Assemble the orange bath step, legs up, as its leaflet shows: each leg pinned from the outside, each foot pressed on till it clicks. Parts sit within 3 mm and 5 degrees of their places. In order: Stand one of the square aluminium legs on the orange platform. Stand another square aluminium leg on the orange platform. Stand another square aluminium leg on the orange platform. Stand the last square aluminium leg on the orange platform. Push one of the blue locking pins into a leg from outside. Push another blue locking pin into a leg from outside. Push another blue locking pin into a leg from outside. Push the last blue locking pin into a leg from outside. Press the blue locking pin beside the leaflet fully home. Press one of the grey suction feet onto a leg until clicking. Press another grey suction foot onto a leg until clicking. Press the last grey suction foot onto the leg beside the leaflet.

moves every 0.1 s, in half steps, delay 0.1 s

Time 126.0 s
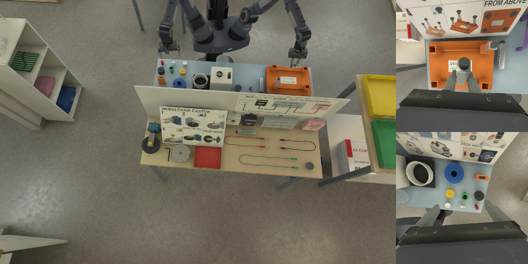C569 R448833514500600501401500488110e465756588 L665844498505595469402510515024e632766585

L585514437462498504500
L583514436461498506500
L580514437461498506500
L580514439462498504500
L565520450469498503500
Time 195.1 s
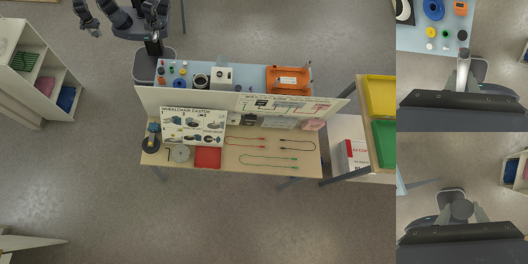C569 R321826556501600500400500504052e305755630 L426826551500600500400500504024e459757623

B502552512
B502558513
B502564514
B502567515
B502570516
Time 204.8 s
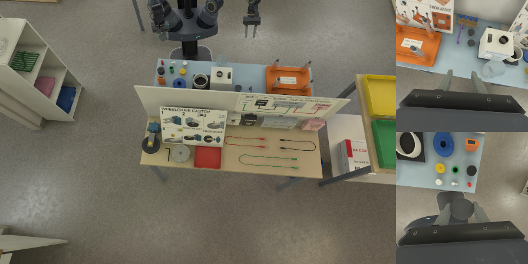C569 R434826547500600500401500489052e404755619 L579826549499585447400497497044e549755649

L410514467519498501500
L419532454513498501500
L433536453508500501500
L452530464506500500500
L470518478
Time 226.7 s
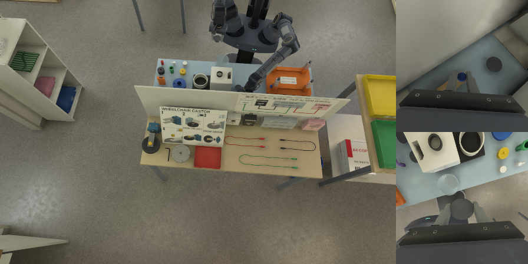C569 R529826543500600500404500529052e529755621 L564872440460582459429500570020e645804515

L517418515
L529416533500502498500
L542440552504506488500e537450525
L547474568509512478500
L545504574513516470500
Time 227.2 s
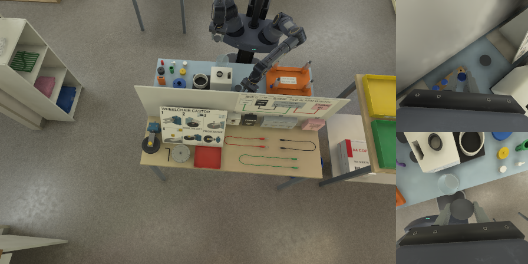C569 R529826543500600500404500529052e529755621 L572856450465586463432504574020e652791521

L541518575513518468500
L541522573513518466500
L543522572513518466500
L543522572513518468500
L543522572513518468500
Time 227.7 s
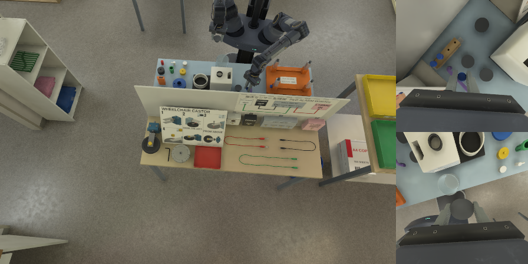C569 R529826543500600500404500529052e529755621 L583862471489597478449513585020e653785525

L543522572513518466500e494492506
L543520572513518466500
L543520570513518466500
L543520570513518466500
L541518571513518468500
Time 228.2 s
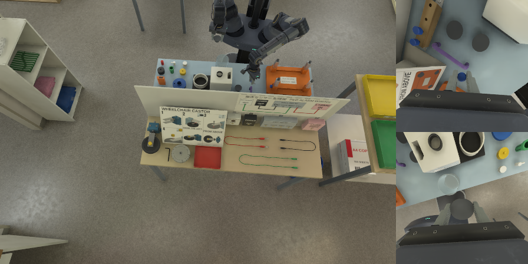C569 R529826543500600500404500529052e529755621 L593867487513598488466516593020e651782528

L543518572513518468500
L543516570513518468500
L543516568513518466500
L543516568513518466500e478506499
L543516568511518468500e478508497
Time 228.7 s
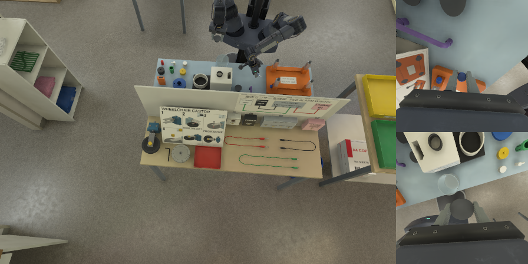C569 R528826543500600500404500529052e529755621 L604872505541591494487512598020e646781529

L542514566511518468500
L540514567513518468500
L540514567513516468500
L542516562511516470500
L544520544507512478500
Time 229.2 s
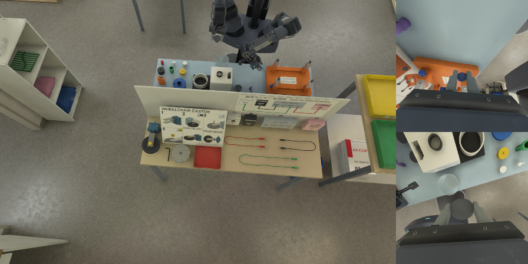C569 R528826543500600500404500529052e529755621 L616877523566575494507502600020e638782529

L539524523506506488500
L526516509
hold
hold
hold
hold
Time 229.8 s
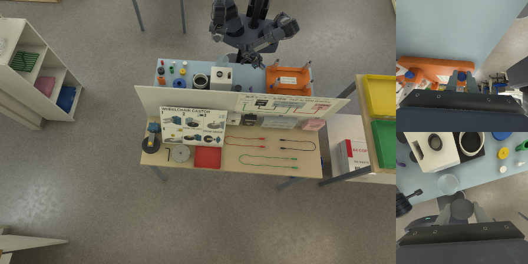C569 R528826543500600500404500529052e529755621 L620879525568573495508500600020e637784528

L508500500
L516500499
L518498499500500502500
L512498500
L508498500498500498500
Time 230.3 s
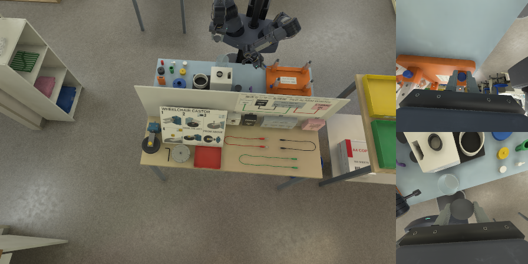C569 R529826543500600500404500529052e529755621 L623879525568573495508500600020e640783528

L506500500498500494500
L506504502499500486500
L508508502499500476500
L510510502497500474500e455536484
L510510500497500476500
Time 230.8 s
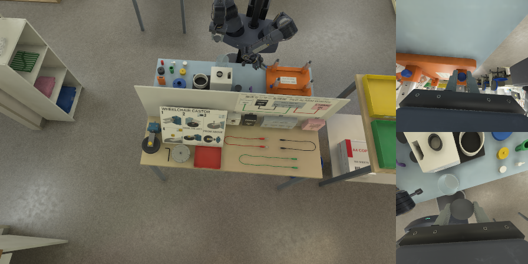C569 R528826543500600500404500529052e529755621 L624881524578563494508500600020e633787526

L508506500497500486500
hold
hold
hold
L514500501
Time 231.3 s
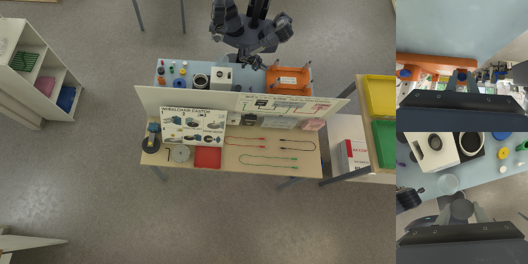C569 R528826543500600500404500529052e529755621 L625882524581558493508500600020e630790525

L526500499
L532500499
L532500499
L530500499
L526498501
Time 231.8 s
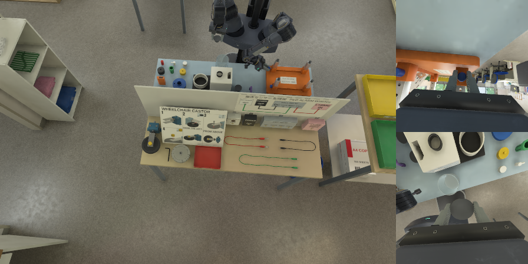C569 R528826543500600500404500529052e529755621 L633882524581558493508501600020e635788525

L516498501
hold
hold
L502500500500500498510
hold
L502500502500500500500
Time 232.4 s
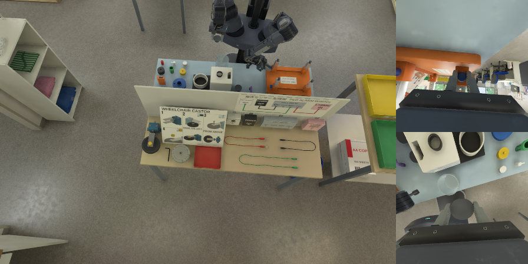C569 R528826543500600500404500529052e529755621 L634882524582557493508500600020e636788525

hold
hold
hold
L490488500
L470470499496496502500
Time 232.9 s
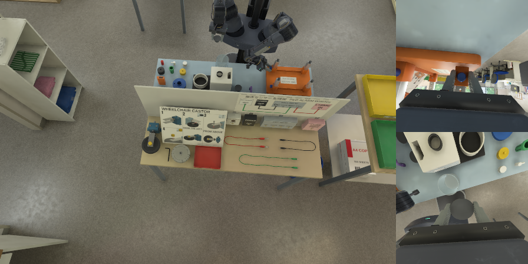C569 R529826543500600500404500529052e529755621 L634882524582558493508500600030e636787525

L460464489490490506500
L467476475480484511500
L475488467475478515500
L479492463473476515500
L479490463473476517500e512494502
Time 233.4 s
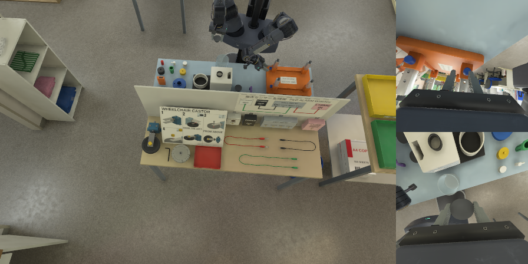C569 R529826543500600500404500529052e529755621 L625876517576564495491517598030e636783528

L481490463473478517500
L481492463473476517500
L479492463473476515500
L479490461473476515500
L479490461473476515500
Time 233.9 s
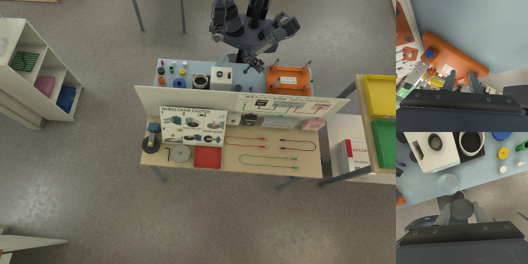C569 R529826543500600500404500529052e529755621 L620874508569572494470536588030e638782529

L479490461471476517500
L479492463473478517500
L479490461473478517500
L479490461473476515500
L478490459471476515500
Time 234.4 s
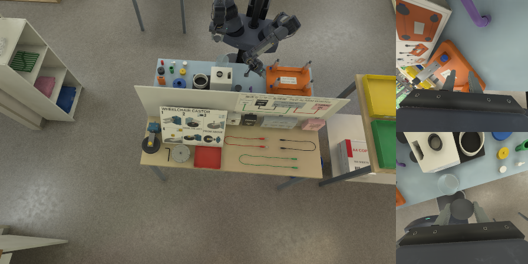C569 R529826543500600500404500529052e529755621 L613871496559580488444551566030e638780530

L479490461473476517500
L479488461473476517500e502502498
L478488459473476517500
L480490459473476515500
L479490461473476515500
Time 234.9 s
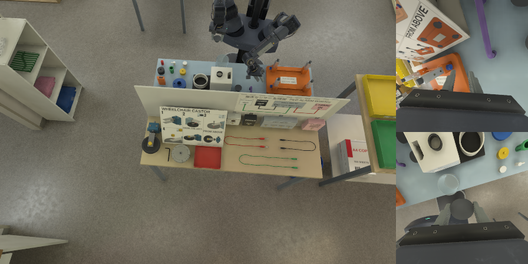C569 R529826543500600500404500529052e529755621 L608869486551584481427554541030e637780530

L479490461471476517500
L478488459471478517500
L480488459473478517500
L478488459473476517500
L480488459473476515500
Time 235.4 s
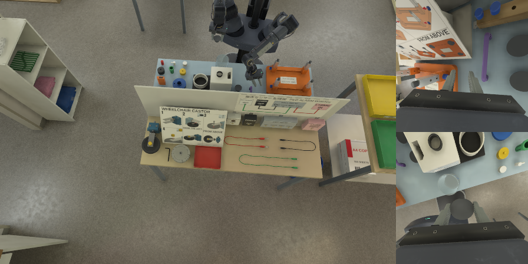C569 R529826543500600500404500529052e529755621 L602866474544584469413548507030e634781531

L479488461473476515500
L481486461473476515500
L481486461471476517500
L482488459471478517500
L480486459473478517500
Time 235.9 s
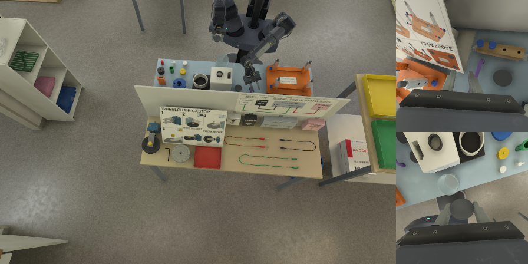C569 R528826543500600500404500529052e529755621 L597864464541581458409535479030e630782531

L480486459473476515500e480518493
L481486461473476515500
L481488461471476517500
L481486461471476517500
L488498456475478515500
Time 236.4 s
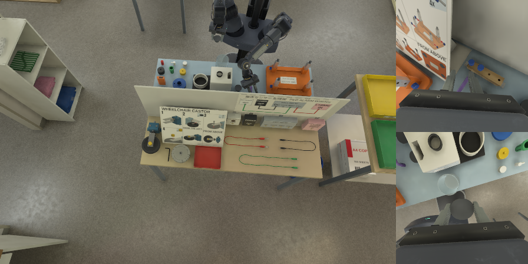C569 R528826543500600500404500529052e529755621 L591860452540574446414511451030e624786530

L500520446478482513500
L516542443486488509500
L526558449492494504500
L525558465
L517552483
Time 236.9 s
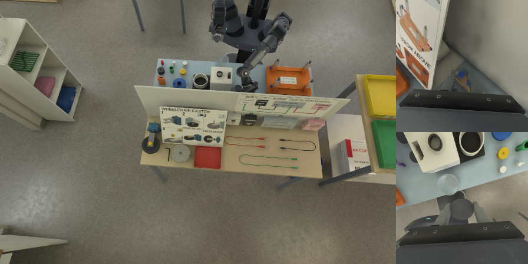C569 R528826543500600500404500529052e529755621 L594871439541571442419500442030e620797524

L506540496
L502536500
L502524500
L502512502
hold
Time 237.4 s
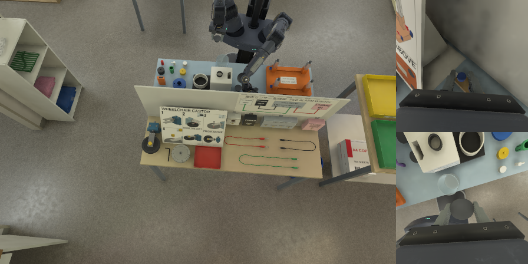C569 R528826543500600500404500529052e529755621 L595879438541571442419500442030e619801523

hold
hold
hold
L500498502500500500470
hold
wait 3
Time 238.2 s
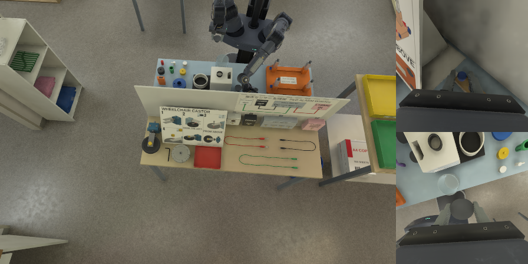C569 R528826543500600500404500529052e529755621 L595879438541571442418500442022e619801523

hold
L502496502
L502478502
L502456502
L502440502e514478505
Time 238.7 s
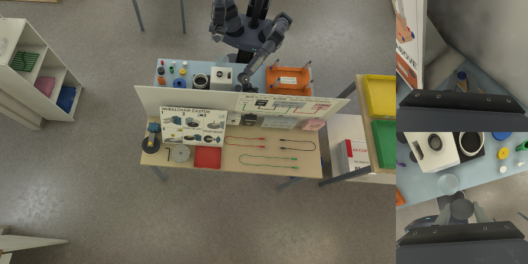C569 R528826543500600500404500529052e529755621 L595875438541571442418500442020e620799524

L500434504e514476507
L491424518e509466518
L479414537e503456528
L481402541500500502500
L495400532502498504500
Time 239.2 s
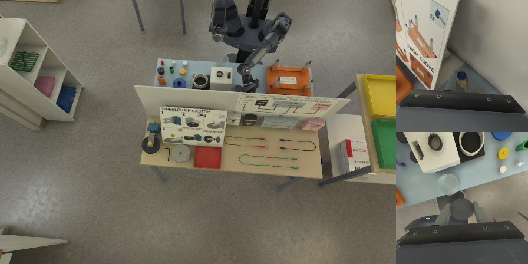C569 R528826543500600500404500529052e529755621 L592854444540571442418499442020e623788529

L519402521502496508500
L543410516504494512500
L573438519507492520500
L591468523509490526500
L601490524509490530500
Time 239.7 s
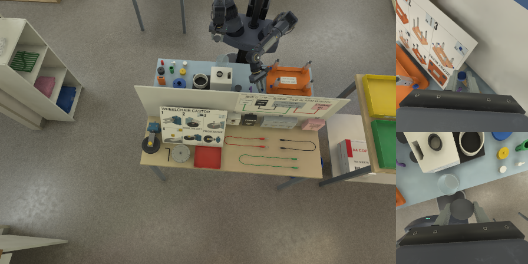C569 R528826543500600500404500529052e529755621 L605836449533579447422491438020e639774536

L601498526511490530500
L603502526511488530500e601472530
L603502526511488530500e595478535
L603502526509488532500e588482541
L603500528509488532500
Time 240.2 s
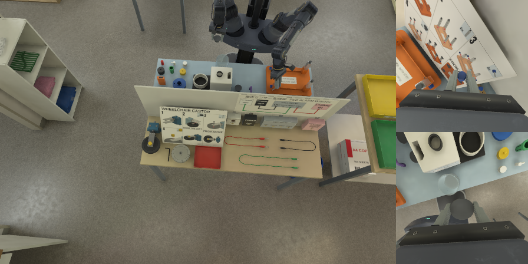C569 R529826543500600500404500529052e529755621 L631836456514589457434476429020e664767546

L603500528511488530500
L599500526511490530500
L599500524509490530500
L603498526509488530500
L601498526509488530500
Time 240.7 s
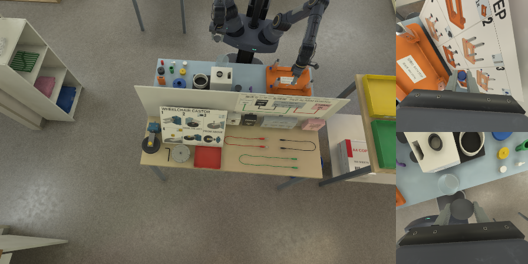C569 R529826543500600500404500529052e529755621 L658837463493594465449467420020e679764558

L601498526511488530500
L601498526511490530500
L601498526509490530500
L603498526509488532500
L599498524511488530500
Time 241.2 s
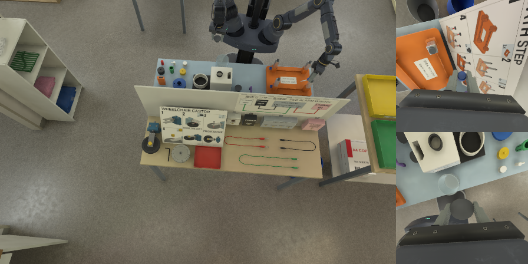C569 R529826543500600500404500529052e529755621 L684836469470591471468462413020e688767561

L599500524511490530500
L597508524509490530500
L595524525509490528500e555550480
L585544523509490526500
L567570518507492520500
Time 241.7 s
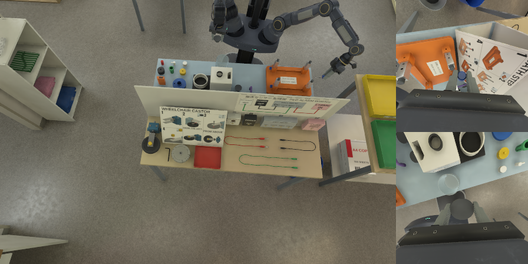C569 R529826543500600500404500529052e529755621 L711843476448582476488465407020e701778557

L546588512505494514500
L528598507502496508500
L516602505500498504500
L506602506500498502500
L502598506500498502500
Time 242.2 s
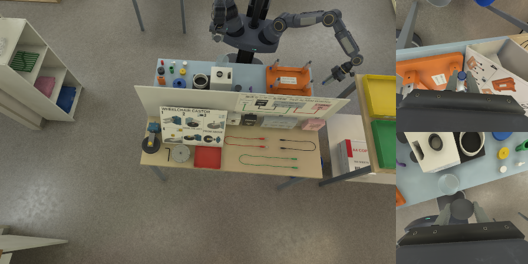C569 R529826543500600500404500529052e529755621 L717867477444579476492465407020e709791551

L490576504
L478550505
L480520505
hold
hold
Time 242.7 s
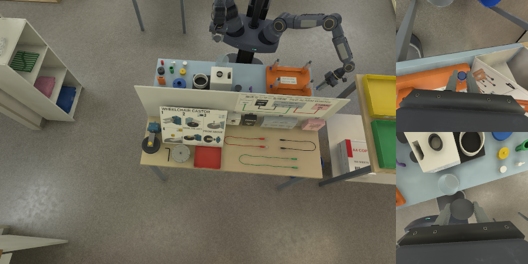C569 R529826543500600500404500529052e529755621 L714879477444579475493465406020e711794550

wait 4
L498496502
hold
hold
L498498502
hold
L492498502500502500500
L486496503
L486496503
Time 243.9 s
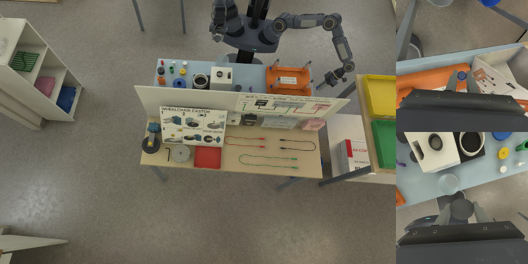C569 R529826543500600500404500529052e529755621 L713879477443579476492466406020e711794550

L490496504500500502500
L492496504
L494498502500502506500
L490502500503506514500
L490508500503508522500
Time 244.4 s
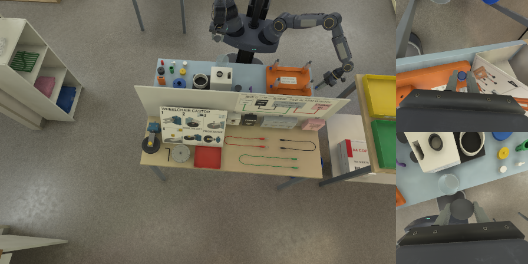C569 R529826543500600500404500529052e529755621 L711879478441577477492466406020e711796549

L490510498501510524500
L490510498501508522500
L492506500501504514500
hold
hold
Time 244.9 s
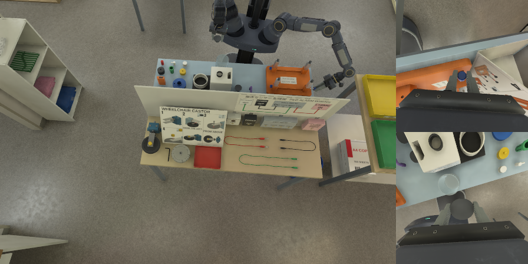C569 R529826543500600500404500529052e529755621 L709881477427566482492465406020e715806546

hold
L486498503
L474498503
L468498503
L468498505
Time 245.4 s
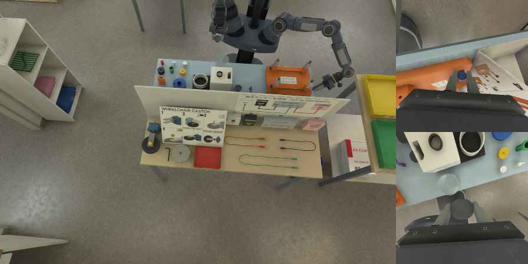C569 R529826543500600500404500529052e529755621 L705881477427566482492466406020e714803547

L470496505500502500500
L472498505
L480498503
hold
hold
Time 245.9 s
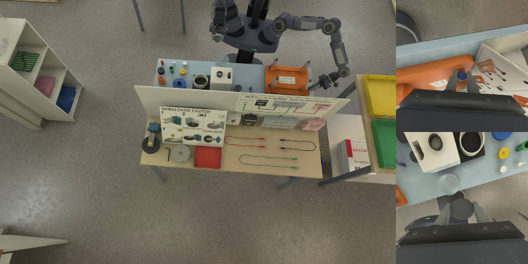C569 R529826543500600500404500529052e529755621 L700881478427567482491466406020e712800547

L498498502500500500510
hold
hold
hold
L502494504
L516474507
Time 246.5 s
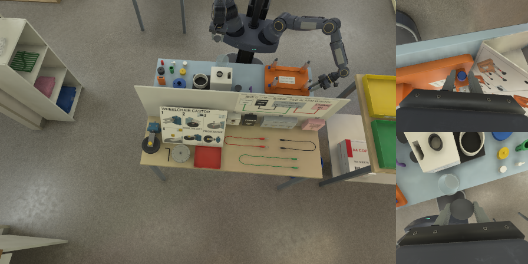C569 R529826543500600500404500529052e529755621 L700881478427567483491466406030e712800547

L531450515498500498500e505482522
L533424529496504494500
L525408539492508490500
L516398543490510488500
L508400544487510486500
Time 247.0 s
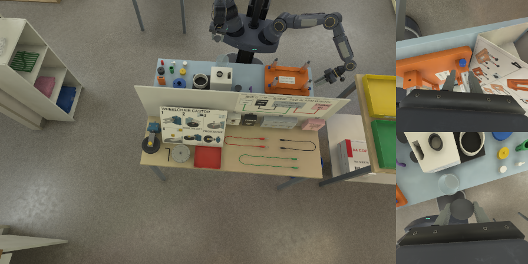C569 R529826543500600500404500529052e529755621 L707862485431570482485462409030e710788556

L487416532485514483500
L459434518481518479500
L432462497479520475500
L413486483477520475500
L403504474477520475500
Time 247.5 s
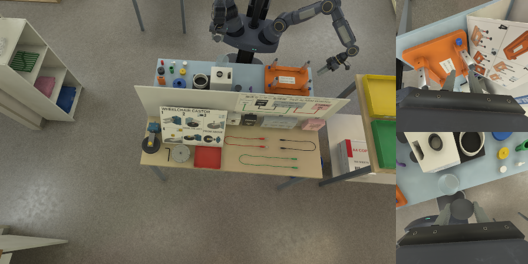C569 R529826543500600500404500529052e529755621 L698849487441578479466453418030e699772565

L403508474479518475500
L401508470477520473500
L403508470477520473500
L403508470477518475500
L399508470477518475500
